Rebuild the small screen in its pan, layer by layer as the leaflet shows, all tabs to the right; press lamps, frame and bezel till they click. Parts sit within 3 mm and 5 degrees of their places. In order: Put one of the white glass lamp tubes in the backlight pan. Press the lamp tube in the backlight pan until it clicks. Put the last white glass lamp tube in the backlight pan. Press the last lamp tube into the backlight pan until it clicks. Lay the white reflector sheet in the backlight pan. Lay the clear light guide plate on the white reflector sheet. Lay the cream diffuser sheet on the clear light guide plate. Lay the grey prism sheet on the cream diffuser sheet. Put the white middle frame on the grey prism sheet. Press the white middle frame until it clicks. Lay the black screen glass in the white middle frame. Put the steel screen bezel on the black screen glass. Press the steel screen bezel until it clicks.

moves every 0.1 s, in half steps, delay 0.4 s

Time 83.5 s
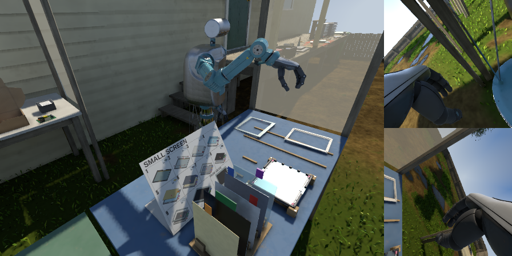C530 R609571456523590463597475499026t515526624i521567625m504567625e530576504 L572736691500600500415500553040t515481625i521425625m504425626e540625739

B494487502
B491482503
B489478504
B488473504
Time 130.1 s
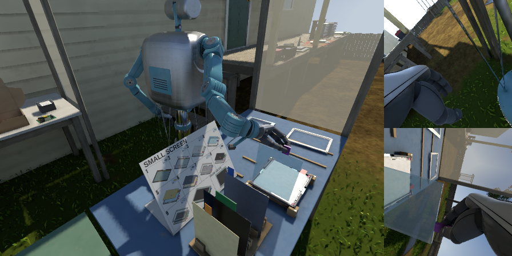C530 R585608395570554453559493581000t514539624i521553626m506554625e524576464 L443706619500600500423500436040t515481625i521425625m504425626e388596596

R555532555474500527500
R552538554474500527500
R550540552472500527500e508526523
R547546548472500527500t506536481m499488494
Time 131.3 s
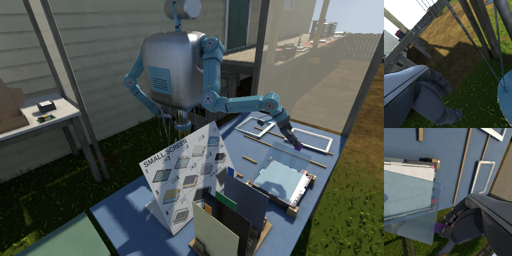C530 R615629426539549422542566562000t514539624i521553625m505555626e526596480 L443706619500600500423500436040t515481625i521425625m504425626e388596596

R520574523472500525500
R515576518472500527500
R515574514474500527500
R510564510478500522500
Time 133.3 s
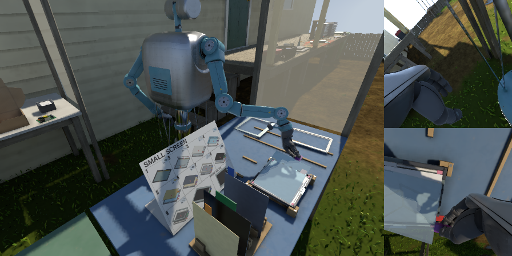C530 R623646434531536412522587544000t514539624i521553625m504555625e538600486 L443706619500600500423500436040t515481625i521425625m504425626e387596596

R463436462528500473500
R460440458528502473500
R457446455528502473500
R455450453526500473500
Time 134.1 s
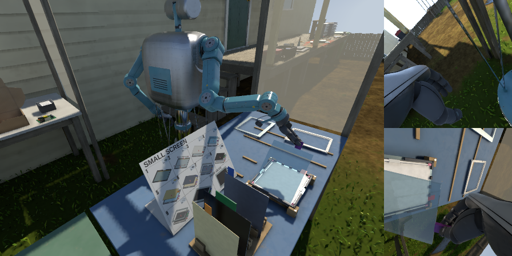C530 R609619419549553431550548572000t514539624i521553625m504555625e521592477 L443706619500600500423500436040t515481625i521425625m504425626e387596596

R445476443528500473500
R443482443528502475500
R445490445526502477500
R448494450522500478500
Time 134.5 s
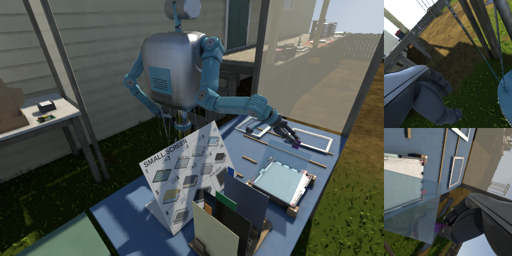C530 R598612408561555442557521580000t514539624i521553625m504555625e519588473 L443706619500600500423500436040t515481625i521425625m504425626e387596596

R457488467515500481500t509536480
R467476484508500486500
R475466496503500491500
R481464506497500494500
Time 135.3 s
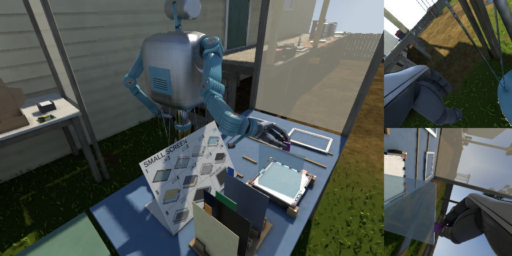C530 R582602395575548454557488581000t515539624i521553625m504554625e521575464 L443706619500600500423500436040t515481625i521425625m504425626e387596596

R500498500
hold
hold
hold
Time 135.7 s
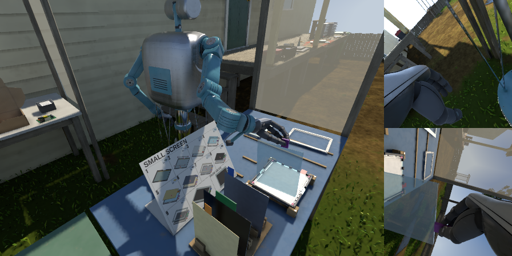C530 R581601396575547454557488581000t515539624i521553625m504554625e520576465 L443706619500600500423500436040t515481625i521425625m504425626e387596596

R500498500
hold
hold
hold
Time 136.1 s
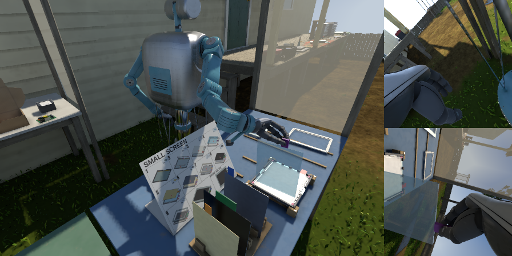C530 R581600396575547454557488581000t515539624i521553625m504554625e520576465 L443706619500600500423500436040t515481625i521425625m504425626e387596596

R495514497500506498500
R493526495500510498500
R493530497500508500500
R496522499
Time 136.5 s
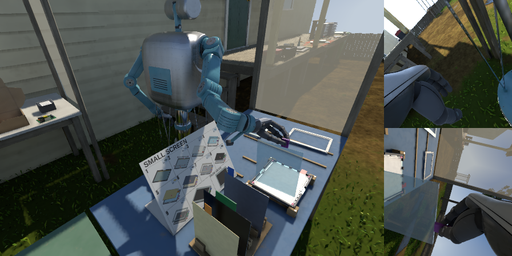C530 R581600396575547454557488581000t515539624i521553625m504554625e520576465 L443706619500600500423500436040t515481625i521425625m504425626e387596596

R494514503
R493504507
R495502505502500502500
R502504498
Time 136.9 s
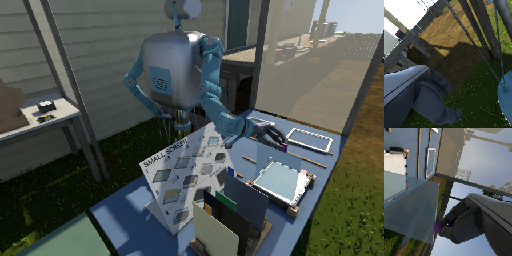C530 R580606395573547450561488578000t515539624i521553625m504554625e519578466 L443706619500600500423500436040t515481625i521425625m504425626e387596596

R508506490505500503500
R512506488507500505500
R512506486507500507500
R512506488505500507500
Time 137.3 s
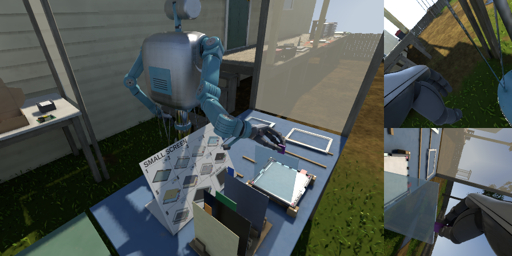C530 R579607395573548450561488578000t515539624i521553625m504554625e519579467 L443706619500600500423500436040t515481625i521425625m504425626e387596596

R507504493
hold
hold
hold
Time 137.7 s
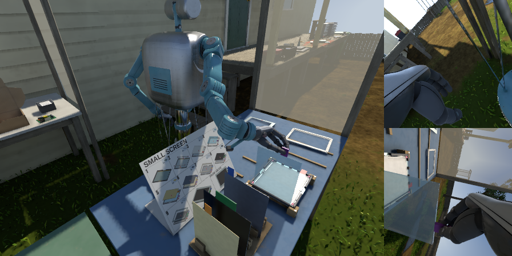C530 R582608392571553453562486577000t515539624i521553625m504554625e525572462 L443706619500600500423500436040t515481625i521425625m504425626e387596596

R517502513493500507500
R532504531486500515500
R545508547480498522500
R555512555476498525500
R559518558474498527500
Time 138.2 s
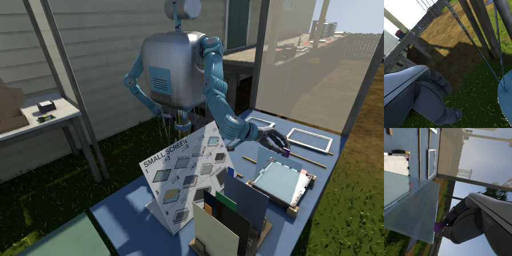C530 R582609392570553453562487577000t515539624i521553625m504554625e524574463 L443706619500600500423500436040t515481625i521425625m504425626e387596596

R559524558472498527500e493538532
R557532557472498527500
R555536557472498527500
R552540554474498527500
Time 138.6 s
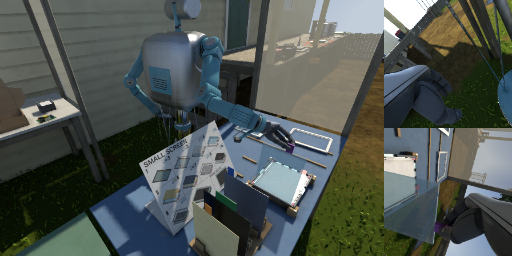C530 R592610402561556444562510578000t515539624i521553625m504554625e518585471 L443706620500600500423500436040t515481625i521425625m504425626e387596596

R550546550474498527500
R547550548474498527500
R543554547474498527500
R540558542474498527500e538522518
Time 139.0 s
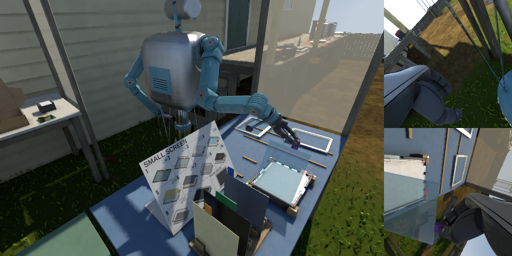C530 R604616414551555433556538574000t515539624i521553625m504554625e519591476 L443706619500600500423500436040t515481625i521425625m504425626e387596596

R538562540472498527500
R535566536473498529500
R532570533474498527500
R527574528474500527500
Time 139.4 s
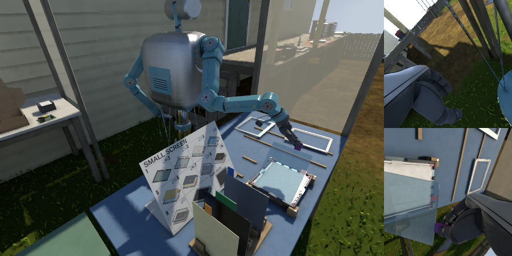C530 R613627424541550423545562564000t515539624i521553625m504554625e525594478 L443706619500600500423500436040t515481625i521425625m504425626e387596596

R523574524472500527500
R518576519472500527500
R515576516474500527500e559516536
R510568512478500522500
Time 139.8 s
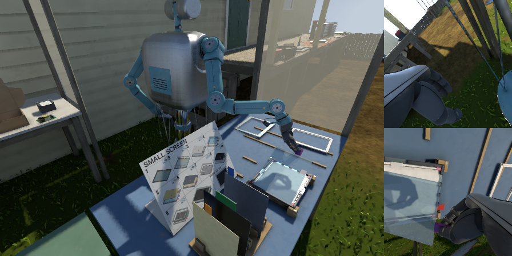C530 R620641431532541415529582550000t515539624i521553625m504554625e535598483 L443706619500600500423500436040t515481625i521425625m504425626e387596596

R508554509483500517500
R503532506490498512500
hold
hold
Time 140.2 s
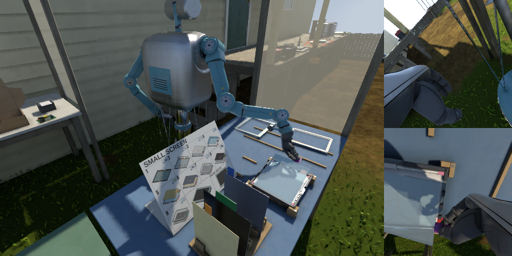C530 R624657434525528407512594532000t515539624i521553626m504554625e548601490 L443706619500600500423500436040t515481625i521425625m504425626e387597596

hold
hold
hold
R500500500
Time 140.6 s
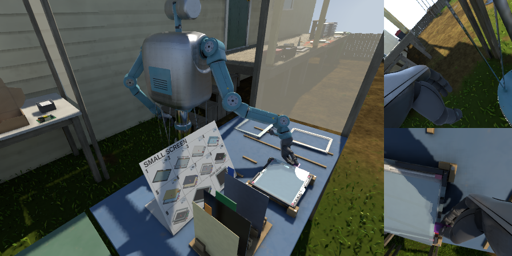C530 R624663435524523406505597525000t515539624i521553626m504554625e551601492 L443706619500600500423500436040t515481625i521425625m504425626e387596596

R500502500
hold
hold
hold
R498504498498502500500
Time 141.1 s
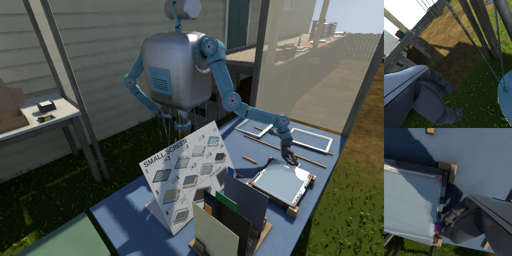C530 R624663435524524406505597526000t515539624i521553626m504554625e551601492 L443706619500600500423500436040t515481625i521425625m504425626e387596596

R495508497496500503500
R495510497497500505500
R498510498
R498512498496500503500
R498512498497500505500
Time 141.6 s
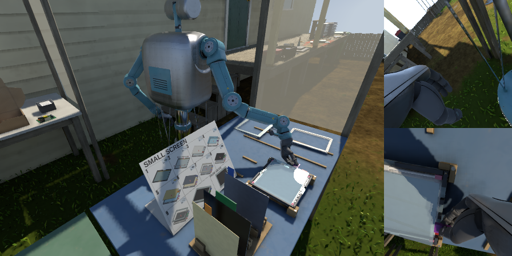C530 R624664435524523405504597524000t515539624i521553626m504554625e552602492 L443706619500600500423500436040t515481625i521425625m504425626e387596596

R498512498497500505500
R498514498497500505500t506528487i498480490m501490495
Rt502510497i499493498m500497499
R495510497500502502500t500501500i500501500m500501500
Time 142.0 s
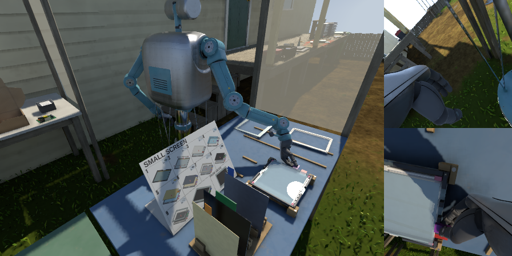C530 R624666435523521405502598522000t515539624i521553625m504554625e554601493 L443706619500600500423500436040t515481625i521425625m504425626e387596596

Rt500500499i500502500m499502500
Rt500499500i500502500m500503500
Rt501499500i500503500m500504500
Rt501496500i500508500m500508500
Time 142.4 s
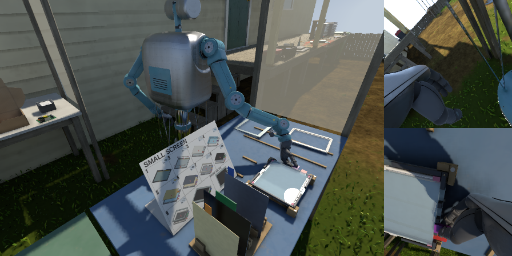C530 R624667435523519405500598520002t515537625i521553626m504554625e556601494 L443706620500600500423500436040t515481625i521425625m504425626e387597596

Rt501495500i500509500m500509500
Rt500496500i500508500m500510501
Rt500499500i500503500m500511501
R498510502t500501500i500499500m499511502
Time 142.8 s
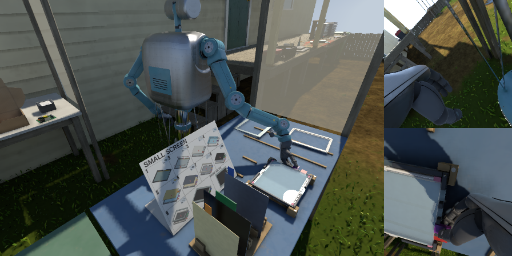C530 R624667435523520405500598520006t515534625i521556625m504555625e556601494 L443706620500600500423500436040t515481625i521425625m504425626e387596596

R506510511m499512502
R516510523m499512502
R526506530m499513502
R524496530
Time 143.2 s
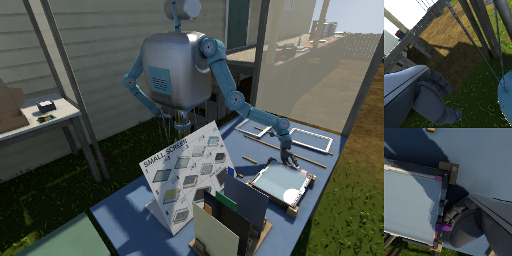C530 R624666435523520405500598521014t515531625i521563625m504558624e556601494 L443706620500600500423500436040t515481625i521425625m504425626e387596596

R518468523m499512502
R511438516i500498500
R508424509m500496500
R505434507m501491500e486500492
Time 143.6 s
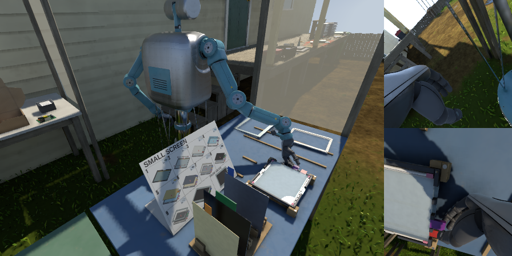C530 R628665439523520405500598521016t515532625i521563626m504564625e559601496 L443706620500600500423500436040t515481625i521425625m504425626e387597596

R505462503m501491499
R502488502
hold
hold
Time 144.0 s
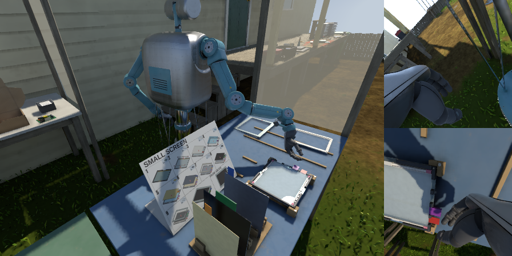C530 R630650442523520405500598521016t515532625i521561626m504565626e555601493 L443706619500600500423500436040t515481625i521425625m504425626e387596596

R504480524506498499500t500498500i500503500m500502500
R509456549514494498500t500494500i500506500m500506500
R510440569520492498500
R512432577522490498500
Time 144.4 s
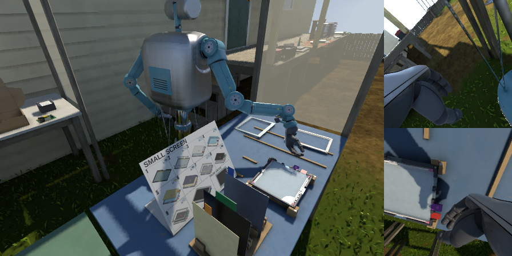C530 R630650442522520405500598520014t515532625i521561626m504562625e555601493 L443706619500600500423500436040t515481625i521425625m504425626e387596596

R515428581522490498500
R515426583524490498500
R515426583524490498500
R515426583524490498500
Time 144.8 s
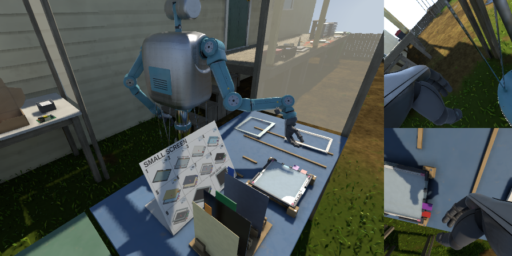C530 R633639455528531409500595533025t515527625i521567626m504567625e553602493 L443706619500600500423500436040t515481625i521425625m504425626e387596596

R515426583524490498500
R515426583524492498500e546494530
R517426582524492498500
R517426582524490498500e550476509
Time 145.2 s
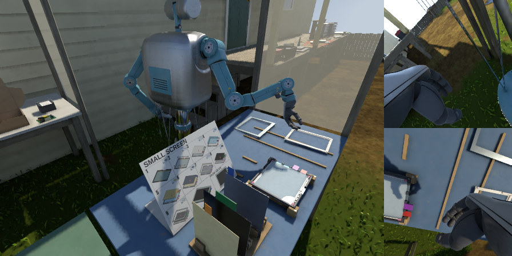C530 R636624473536546419498588548026t515526625i521567626m504568625e557602496 L443706619500600500423500436040t515481625i521425625m504425626e387596596

R516426580524490496500e546448459
R515426581524490498500e546430439
R513428581524490500500e549430455
R515428583524488500500e551440479
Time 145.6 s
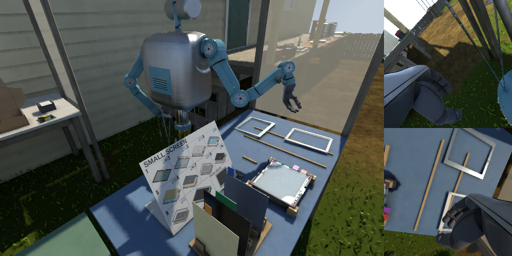C530 R639608492542558430496578563026t515526625i521567626m504568625e567599500 L443706620500600500423500436040t515481625i521425625m504425626e387596596

R515428583526488497500e549442489
R514430579526490497500e544434486
R514440567522492498500e536434483
R512454553516494499500e525442483
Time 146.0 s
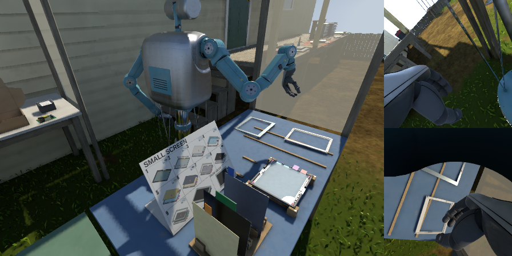C530 R642593509548568444492567574026t515526625i521567626m504568625e577585491 L443706619500600500423500436040t515481625i521425625m504425626e387597596

R506474531510496500500e514466489
Re503488495
hold
hold
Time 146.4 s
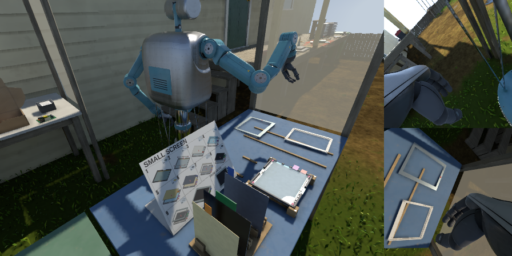C530 R645581524552574458488555582026t515526625i521567626m504568625e585572488 L443706619500600500423500436040t515481625i521425625m504425626e387596596

hold
hold
B498499498
B493498492
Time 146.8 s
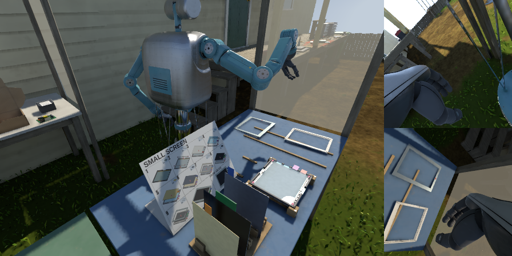C530 R645580526552575459488554583026t515526625i521567626m504568625e585570488 L443706619500600500423500436040t515481625i521425625m504425626e388596596

B486497484
B479495476
B471492469
B465491461
B459490454
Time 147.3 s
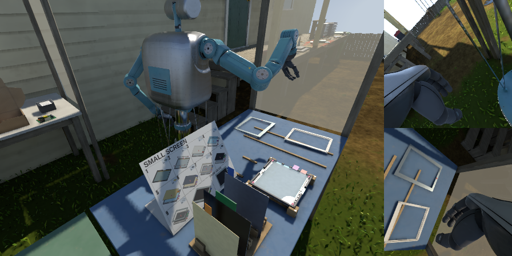C530 R643580519551575458490554584026t515526625i521567626m504568625e582570482 L444706618500600500421500438040t515481625i521425625m504425626e387596595

B453489448
B448488443
B444488438
B440487434
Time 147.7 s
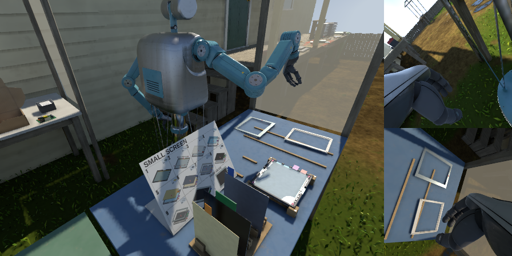C530 R630580485546575452500554584026t515526625i521567626m504568625e565570456 L444706607500600500415500448040t515481625i521425625m504425626e385596592

B437486430
R498498500 B434486427
B433486426
B433486426
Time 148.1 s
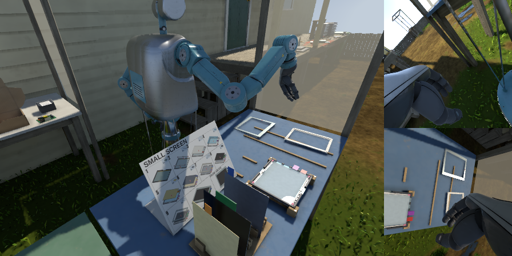C530 R601580435536575445516554583026t515526625i521567626m504568625e531571419 L441706590500600500406500465040t515481625i521425625m504425626e380596586

B433486426
B434486427
B436486429
B438487432
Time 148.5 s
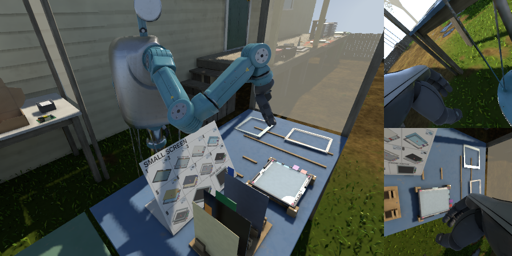C530 R553580383522575438535553577026t515526625i521567626m504568625e482570384 L433706571500600500401500488040t515481625i521425625m504425626e374596582

B442487435
B446488440
B451489445
B456490451
